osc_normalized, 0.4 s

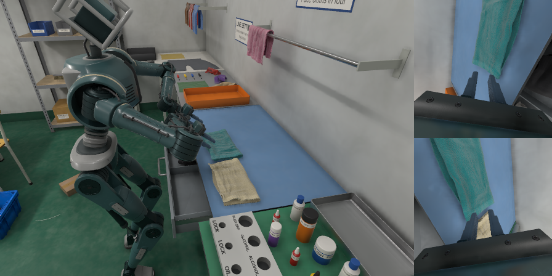R 448 -87 883, 79 0 -62, 62 0 79, 24. L 429 112 884, 79 1 -61, -61 0 -79, 24. Base. Camera 243 -988 1472, 18 84 -52, 98 -21 0

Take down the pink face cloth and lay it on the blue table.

[0.099, 0.086, 0.412, 0.002, -0.255, 0.003, 0.56, 0.148, 0.071, 0.409, -0.004, -0.235, -0.003, 0.56, 0.000, 0.000, 0.000]
